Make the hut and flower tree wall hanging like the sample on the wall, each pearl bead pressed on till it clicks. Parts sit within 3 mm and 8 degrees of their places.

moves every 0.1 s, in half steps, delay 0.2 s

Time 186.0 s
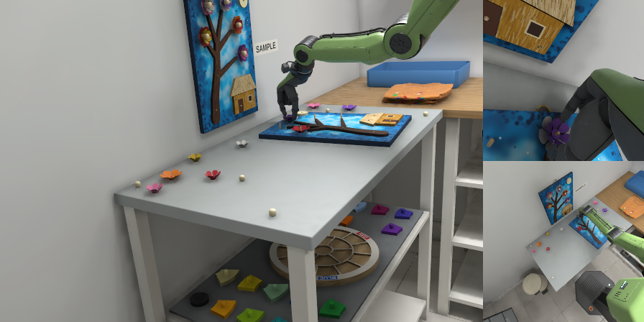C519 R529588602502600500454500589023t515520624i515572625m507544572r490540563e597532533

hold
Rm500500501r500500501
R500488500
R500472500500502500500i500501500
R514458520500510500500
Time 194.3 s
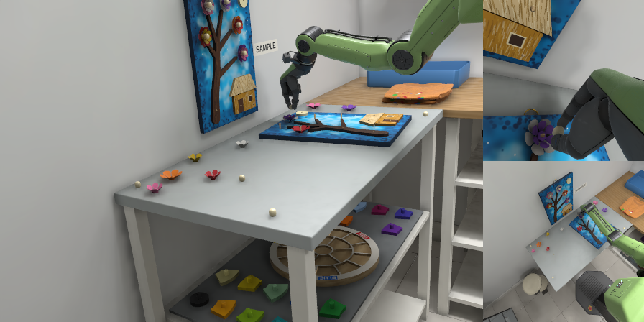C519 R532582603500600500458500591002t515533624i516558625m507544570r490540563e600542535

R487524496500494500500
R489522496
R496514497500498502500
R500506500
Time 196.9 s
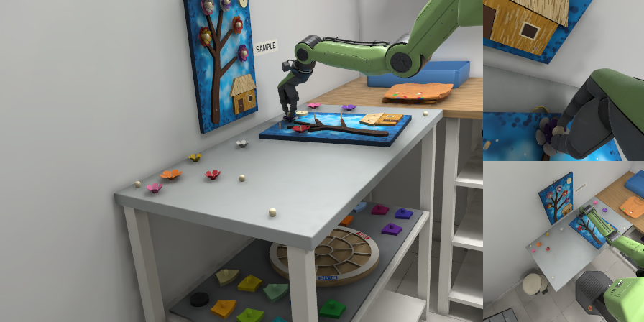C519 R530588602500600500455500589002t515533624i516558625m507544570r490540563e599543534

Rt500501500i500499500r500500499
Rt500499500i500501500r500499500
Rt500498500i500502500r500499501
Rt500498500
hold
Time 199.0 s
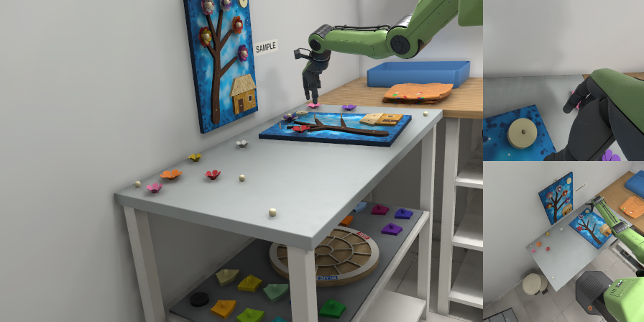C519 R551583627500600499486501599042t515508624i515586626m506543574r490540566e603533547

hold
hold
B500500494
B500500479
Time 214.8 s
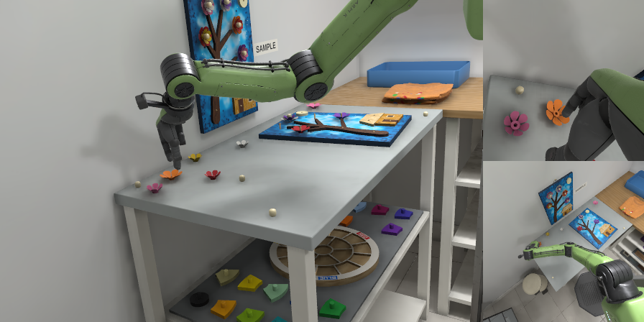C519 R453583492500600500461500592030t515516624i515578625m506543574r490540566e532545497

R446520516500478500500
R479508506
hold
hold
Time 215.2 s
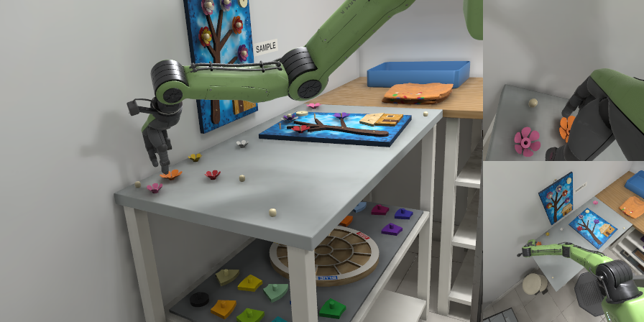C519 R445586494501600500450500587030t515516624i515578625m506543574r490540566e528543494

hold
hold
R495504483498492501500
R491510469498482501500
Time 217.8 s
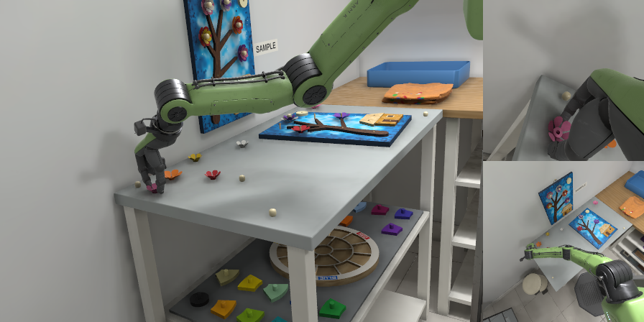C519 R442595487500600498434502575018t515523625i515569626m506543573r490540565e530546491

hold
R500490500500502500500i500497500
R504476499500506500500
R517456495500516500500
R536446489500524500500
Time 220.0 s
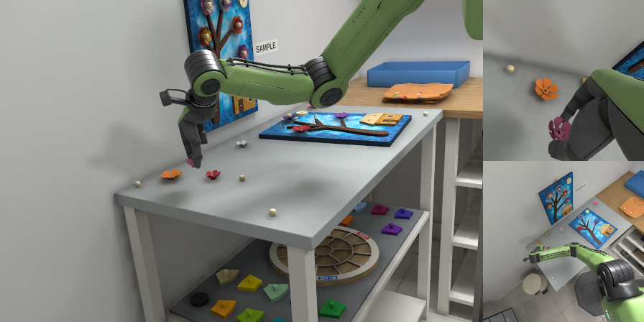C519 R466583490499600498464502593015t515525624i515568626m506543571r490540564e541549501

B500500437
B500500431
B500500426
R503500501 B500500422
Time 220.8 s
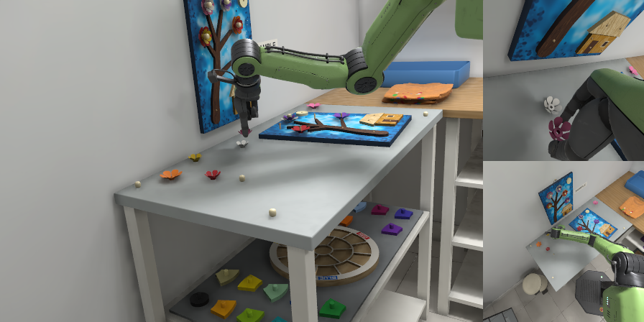C519 R498583546499600499502501600015t515525624i515568626m506543571r490540564e571549528

B500500422
B500500425
B500500430
B500500436
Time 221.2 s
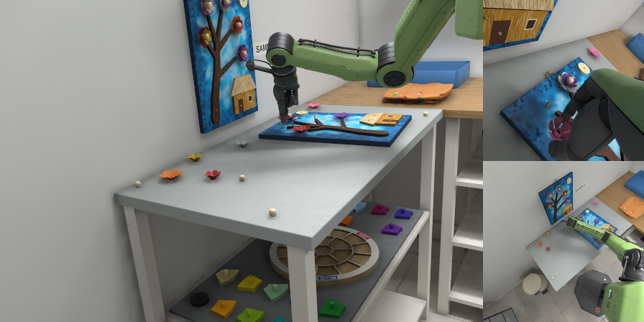C519 R527583572498600499526501596015t515525624i515568626m506543571r490540564e593549537

B500500443
B500500451
B500500460
R498500499 B500500470
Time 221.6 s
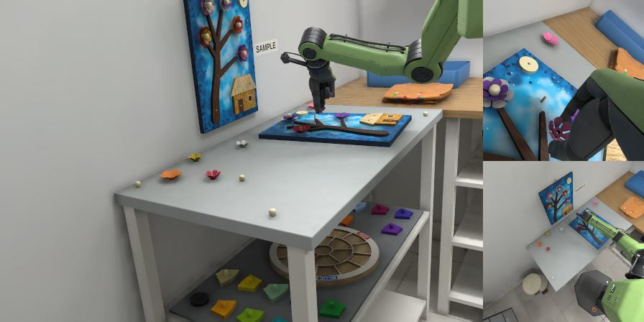C519 R551583587498600499543502590015t515525624i515568626m506543571r490540564e613549541

B500500480
B500500490
R499498497
hold
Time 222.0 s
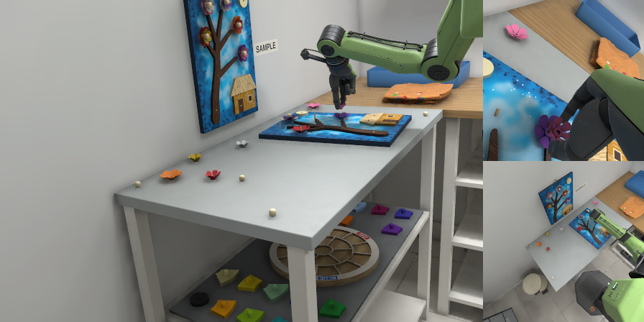C519 R568583593498600499552502585015t515525624i515568626m506543571r490540564e622549541

hold
R500500500
hold
hold
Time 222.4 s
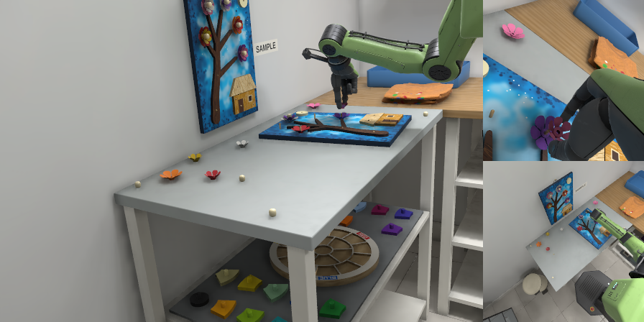C519 R569583594498600499553502585015t515525624i515568626m506543571r490540564e623549541

R500510508502494501500
R497518516502488501500
R500518513
R501512504
R500506500
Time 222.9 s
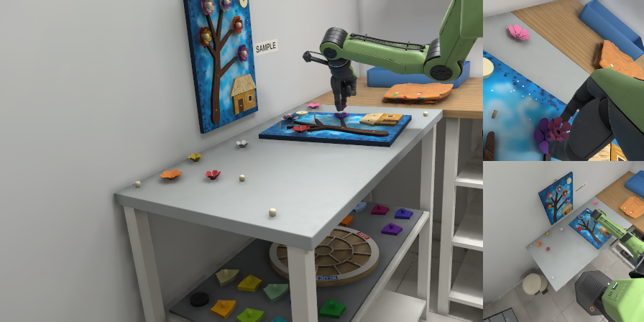C519 R569585595498600500549501587015t515525624i515568626m506543571r490540564e624550541

hold
hold
R500500500
R500506500e500506500
R500514500e500514500
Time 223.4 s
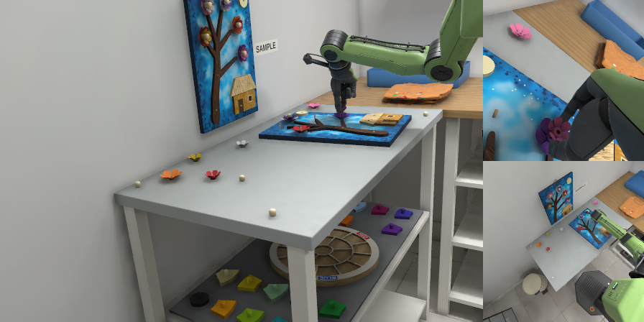C519 R569586596498600500549501587015t515525624i515568626m506543571r490540564e624550541

R500514500e500516500
hold
R498500499
hold
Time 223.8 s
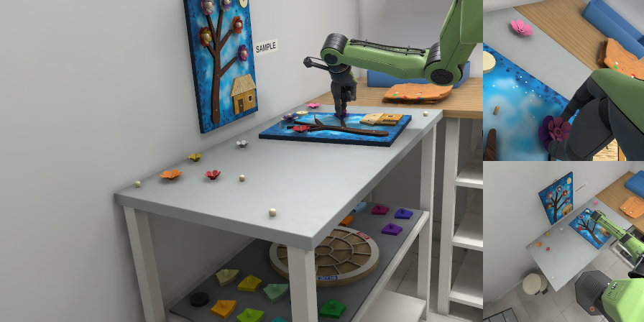C519 R569589596498600500549501587015t515525624i515568626m506543571r490540564e624552541

hold
hold
Rt500501500
Ri500499500
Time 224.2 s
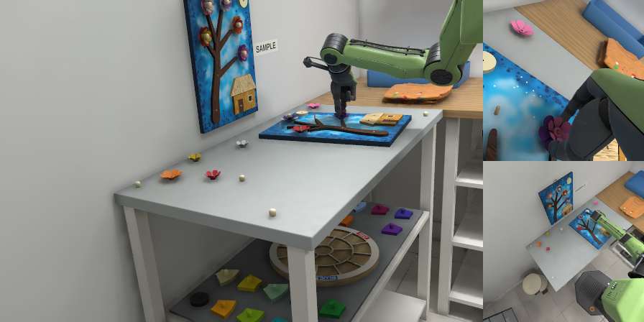C519 R569589596498600500549501587015t515525624i515568626m506543571r490540564e624552541

Rt500499500i500501500
Rt500498500i500503500
Rt500496500i500504500
Rt500494500i500506500
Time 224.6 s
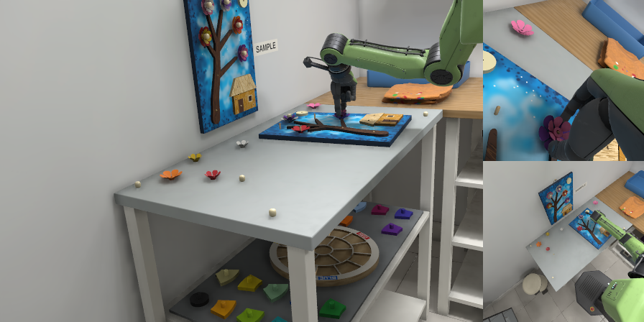C519 R569589596498600500549501587017t515524624i515569626m506543571r490540564e624552541

Rt500493500i500508500m500500502r500500501
Ri500506500r500500502
Rm500500502
hold
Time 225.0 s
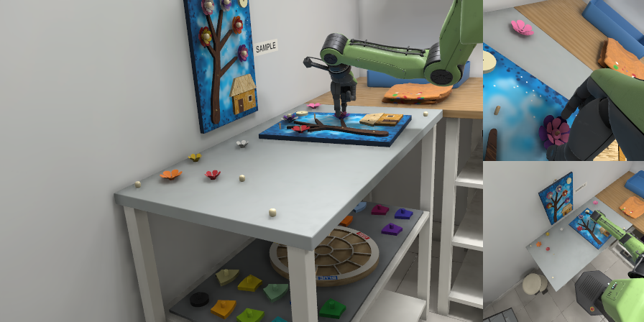C519 R569589596498600500549501587027t515518624i515577626m506543572r490540564e624552541

R500494500m500500501
R501480498500506500500
R497468495
R485468487500494500500
R477474478498480499500t500505500i500494500
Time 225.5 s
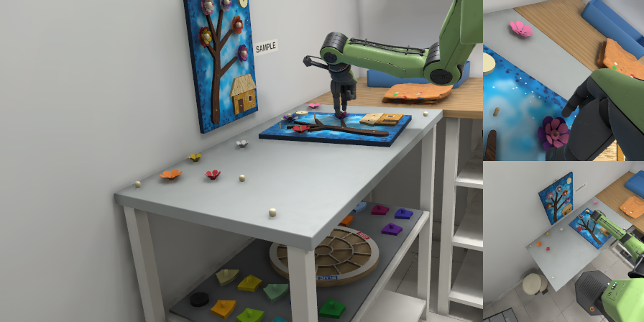C519 R569587596498600500550501587029t515516624i515578626m506543574r490540566e623552541

R475488473498470499500
R475502473499466497500t500505500i500494500
R475508473498466499500t500504500i500494500
R473508471500466500500t500504500
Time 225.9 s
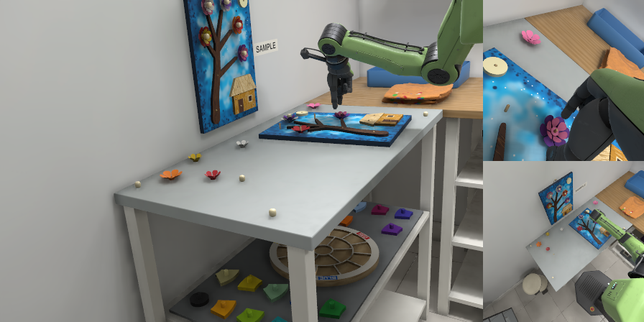C519 R565582592498600499540501592024t515519624i515574626m506543574r490540566e623552541

R474508469500466500500t500504500
R476508469501466498500t500501500i500496499
R476506469503466499500i500499500
R479504473502470501500t500501500
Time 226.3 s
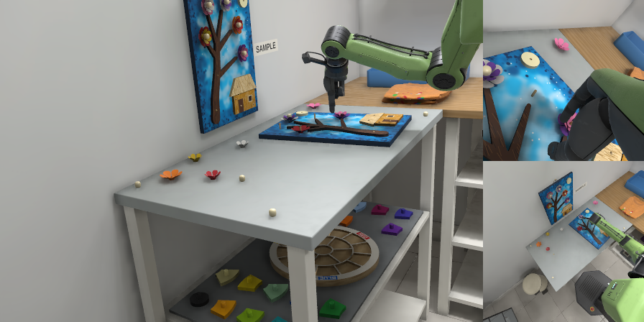C519 R560583586499600499515501599017t515524624i515569626m506543574r490540566e624555537

R487504481
hold
R498500499500500500500
hold
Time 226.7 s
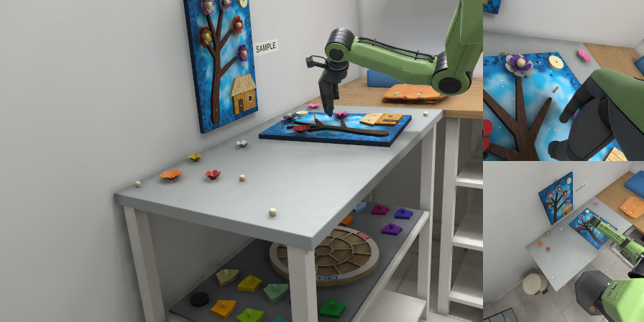C519 R556584581500600500496500600016t515525624i515568626m506543574r490540566e626557534

B500500498
B500500490
B500500476
R502500501 B500500461
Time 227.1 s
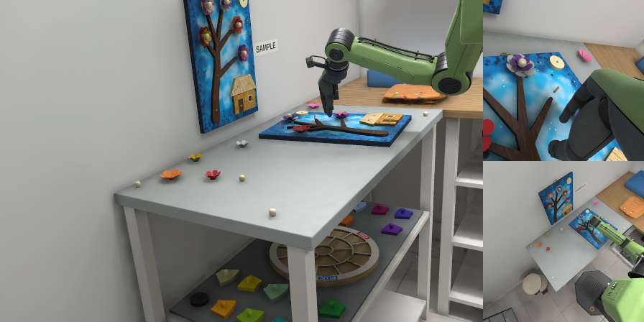C519 R556584581500600500496500600015t515525624i515568626m506543574r490540566e626557534

R504500501 B500500448
B500500438
B500500430
B500500426
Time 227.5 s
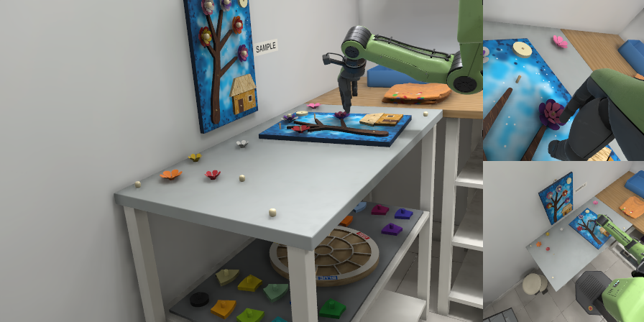C519 R575584588500600500508500600015t515525624i515568626m506543574r490540566e636557533

B500500426
R502500500 B500500429
B500500434
B500500442
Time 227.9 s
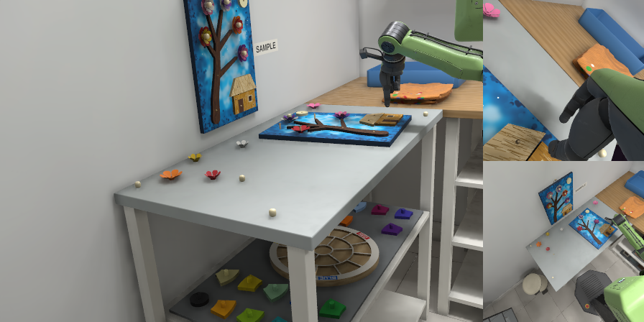C519 R608584595500600500529500596015t515525624i515568626m506543574r490540566e655557528

B500500454
R498498498 B500500468
B500500483
hold
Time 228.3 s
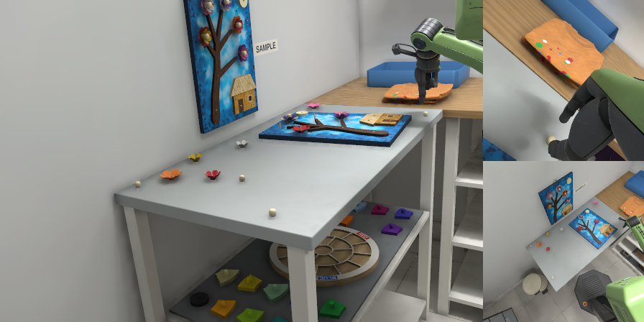C519 R633584595500600500544500590015t515525624i515568626m506543574r490540566e670557521

R498500500
hold
hold
hold
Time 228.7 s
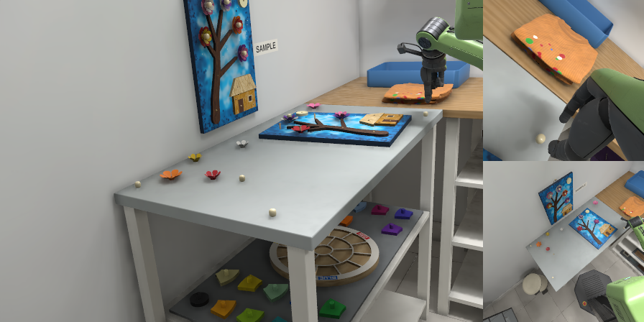C519 R635584595500600500546500589015t515525624i515568626m506543574r490540566e673557519

R495526503500490500500
R491550504500482500500
R493550504500484500500
R496536501500490500500
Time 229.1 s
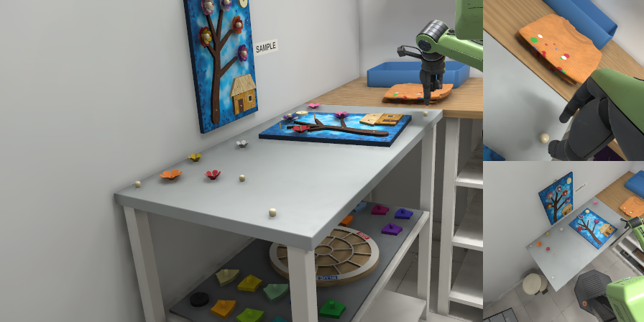C519 R635588595500600500542500591015t515525624i515568626m506543574r490540566e673558519

R498524500500494500500
R500516498500496500500
R500508500
hold
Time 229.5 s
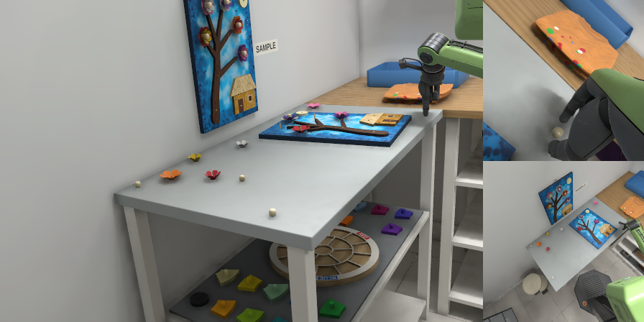C519 R634595595500600500535500594015t515525624i515568626m506543574r490540566e673559516

R500500500
Rt500504500i500495500
Rt500505500i500494500
Ri500493500
Rt499504500i500493500
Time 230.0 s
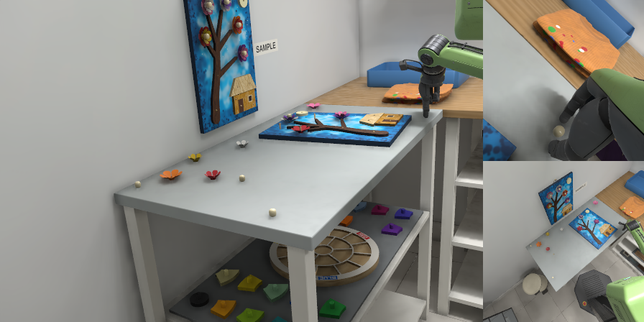C519 R634596595500600500535500594014t516526624i515567626m506543574r490540566e673559515

Rt500504500i501493500
Rt500504500i501492499
Rt500505500i501492499
Rt500503499i501495498m500500499r500500499
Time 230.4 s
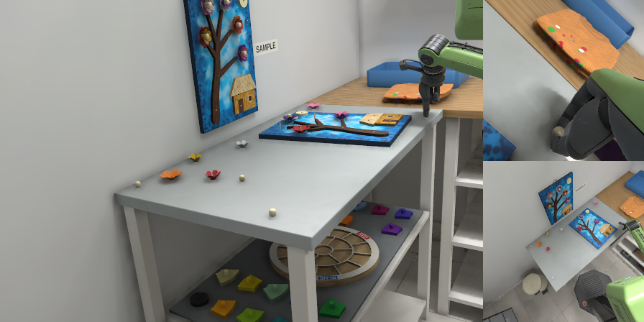C519 R634596595500600500535500594005t515531624i516559626m506543574r490540566e673559515

Rm500500498r500500498
Rm500500497r500500497
Ri500497499
hold
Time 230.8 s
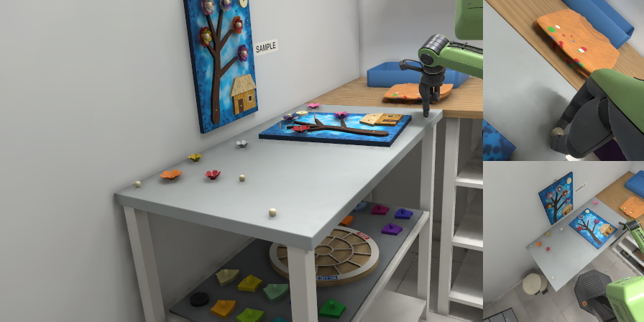C519 R634596595500600500535500594003t515531625i516556626m506543573r490540565e673559515

hold
R500490500500502500500
R496476499500504500500
R480452502498502500500
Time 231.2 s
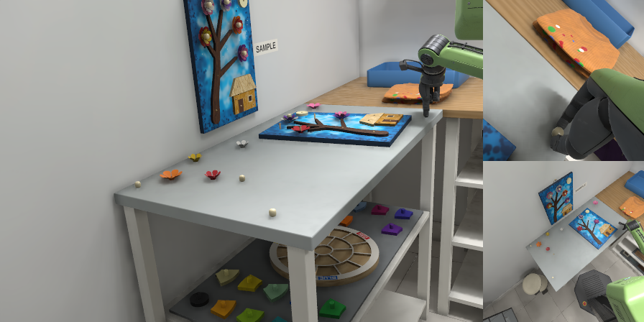C519 R634596595500600500535500594003t515531624i516557626m506543571r490540563e673559515

R460436505496498501500
R438440506494486501500
R423454505494474501500
R419468506494468501500
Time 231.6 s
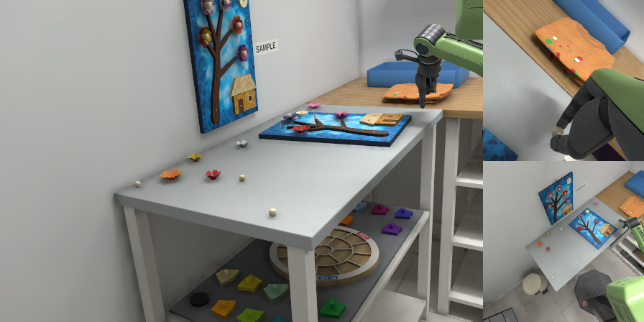C519 R630587596500600499536501593003t515531624i516557626m506543571r490540563e669559519

R421478505496468501500
R423486505498468500500
R423490505498468502500
R423492505500468502500
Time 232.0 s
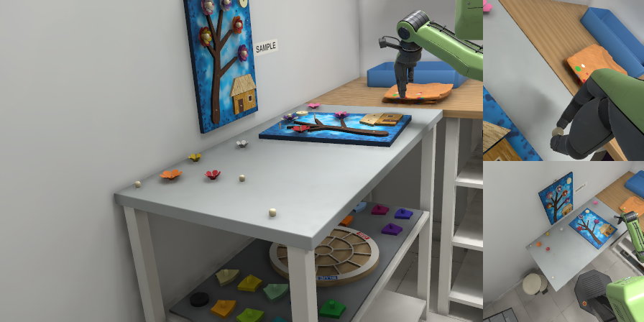C519 R614579597500600494515505599003t515531624i516557626m506543571r490540563e655559523

R423496503500468502500
R422502501502466502500
R422504501502466502500
R422508499504468501500
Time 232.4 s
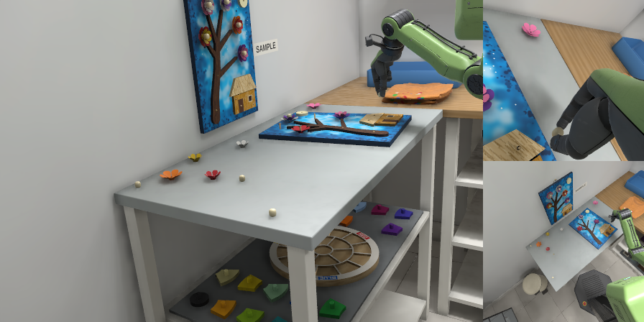C519 R598578598500600494491506599003t515531624i516557626m506543571r490540563e642559524

R421512497505468503500
R419518494507468503500
R423518493507470503500
R452512494504482501500
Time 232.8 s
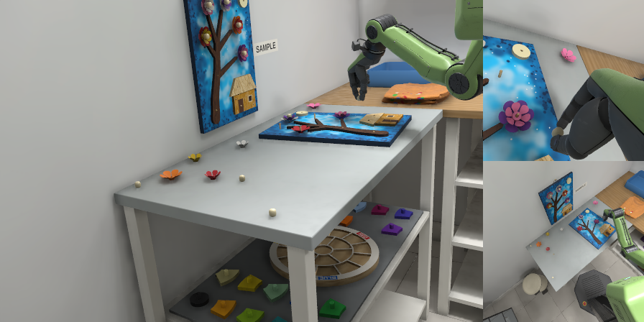C519 R581579598501600497468503595003t515531624i516557626m506543571r490540563e631559523

R481504498502494502500
hold
hold
R500500498
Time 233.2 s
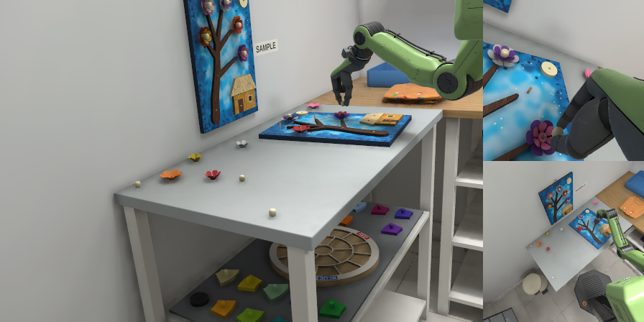C519 R571582597500600500454500589003t515531624i516557626m506543571r490540563e624558521

hold
R498506498500498500500
R491520498500496500500
R489526496
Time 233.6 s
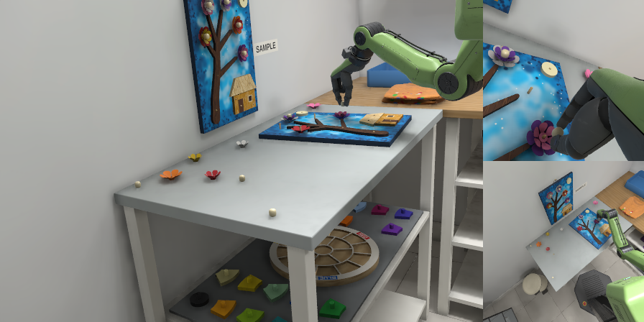C519 R571582597500600500454500589003t515531624i516557626m506543571r490540563e624558521

R493520497498498500500
R498508500
R500502500500500500500
hold
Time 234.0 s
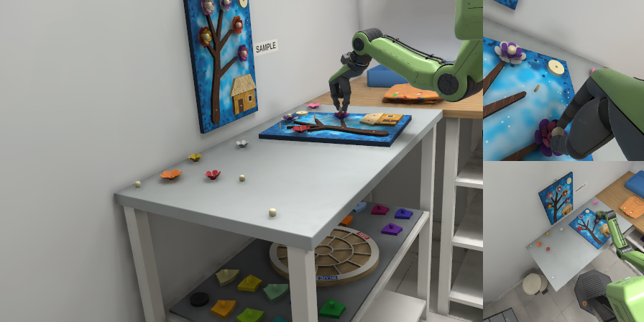C519 R569586596500600500453500588003t515531624i516557626m506543571r490540563e624559520

hold
hold
hold
R502500502
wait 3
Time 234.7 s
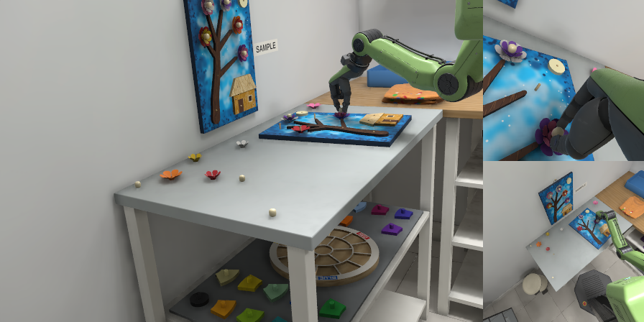C519 R569587597500600500453500588003t515531624i516557626m506543571r490540563e624559520

hold
R500504500
R500508500e500508500
hold
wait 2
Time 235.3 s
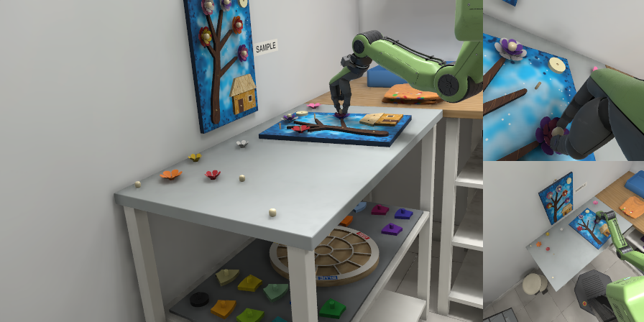C519 R569588597500600500453500588003t515532624i516557626m506543571r490540563e624559520

hold
Ri500498499m500500499
Rt500501500i500499500
Rt500499500i500501500m500500501
